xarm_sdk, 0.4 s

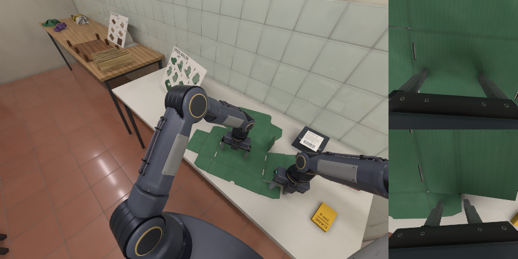R 424 -184 26, -1 8 -100, 0 -100 -8, 44. L 535 39 15, 0 0 -100, -1 -100 0, 110. Base. Camera 43 32 684, 61 28 -74, 42 -91 0
right.set_servo_cartesian([423.7, -183.8, 26.3, -175.5, 0.3, -0.1])
right.set_gripper_position(342)
left.set_servo_cartesian([534.6, 39.1, 14.8, 180.0, -0.3, -0.5])
left.set_gripper_position(849)
base.move(0.0, 0.0, 0.0)

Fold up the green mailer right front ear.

right.set_servo_cartesian([423.7, -177.4, 12.8, -175.6, 0.3, -0.1])
left.set_servo_cartesian([532.9, 39.8, 5.2, 180.0, -0.1, -0.4])
left.set_gripper_position(850)
